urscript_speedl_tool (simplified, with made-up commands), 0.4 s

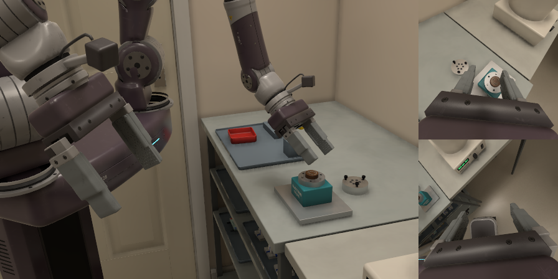R -110 223 433, 48 87 -10, -34 8 -94, 94. L 215 386 825, 52 67 -52, -71 0 -70, 56. Base. Camera 503, -3 38 92, 100 7 0

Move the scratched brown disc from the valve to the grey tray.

right: speedl(in_tool([-0.001, 0.001, -0.001, 0.00, 0.00, 0.00]), a=5)
right: rq_move(0)
left: speedl(in_tool([-0.013, 0.051, -0.020, -0.05, 0.00, 0.05]), a=5)
left: rq_move(104)
set_base([0.000, 0.000, 0.000])
